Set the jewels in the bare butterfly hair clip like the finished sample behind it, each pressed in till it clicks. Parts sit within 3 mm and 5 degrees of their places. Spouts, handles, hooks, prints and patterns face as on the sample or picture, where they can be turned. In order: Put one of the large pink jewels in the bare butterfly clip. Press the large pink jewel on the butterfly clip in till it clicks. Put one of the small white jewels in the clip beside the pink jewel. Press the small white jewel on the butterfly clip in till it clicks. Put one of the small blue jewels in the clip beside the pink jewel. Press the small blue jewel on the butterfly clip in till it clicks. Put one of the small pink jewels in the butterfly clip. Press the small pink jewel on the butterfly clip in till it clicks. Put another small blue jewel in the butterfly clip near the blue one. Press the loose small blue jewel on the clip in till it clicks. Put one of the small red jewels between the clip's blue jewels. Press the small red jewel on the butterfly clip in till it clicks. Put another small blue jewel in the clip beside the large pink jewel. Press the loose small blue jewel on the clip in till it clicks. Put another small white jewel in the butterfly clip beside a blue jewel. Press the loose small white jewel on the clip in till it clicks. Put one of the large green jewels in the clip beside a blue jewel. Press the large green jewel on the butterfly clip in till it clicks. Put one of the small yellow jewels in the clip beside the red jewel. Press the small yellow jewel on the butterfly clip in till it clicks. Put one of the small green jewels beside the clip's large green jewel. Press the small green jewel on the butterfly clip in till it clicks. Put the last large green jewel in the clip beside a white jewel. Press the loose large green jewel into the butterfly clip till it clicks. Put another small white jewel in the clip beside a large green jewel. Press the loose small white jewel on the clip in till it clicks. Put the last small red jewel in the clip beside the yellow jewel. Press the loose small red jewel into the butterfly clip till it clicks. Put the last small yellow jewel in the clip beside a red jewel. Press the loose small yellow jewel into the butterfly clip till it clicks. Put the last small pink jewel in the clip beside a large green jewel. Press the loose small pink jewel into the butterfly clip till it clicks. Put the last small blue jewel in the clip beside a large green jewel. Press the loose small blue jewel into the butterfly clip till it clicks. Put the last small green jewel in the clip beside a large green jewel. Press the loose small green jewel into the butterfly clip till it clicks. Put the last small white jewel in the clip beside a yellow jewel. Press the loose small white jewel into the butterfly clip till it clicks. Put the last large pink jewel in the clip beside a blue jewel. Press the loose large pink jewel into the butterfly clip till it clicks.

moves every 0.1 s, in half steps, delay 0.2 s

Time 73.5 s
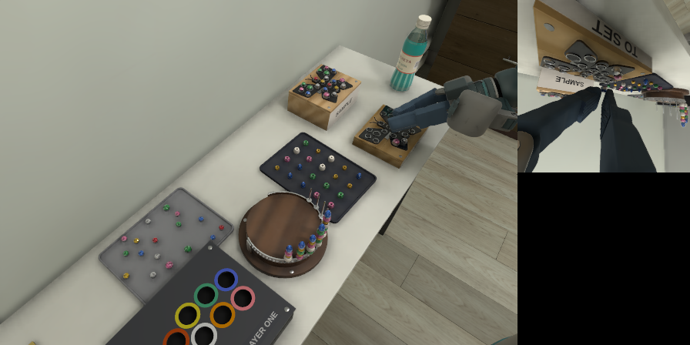C551 R570624384414550511479485403007e619506335

R502520499
R502514499
R502510499
R502506499
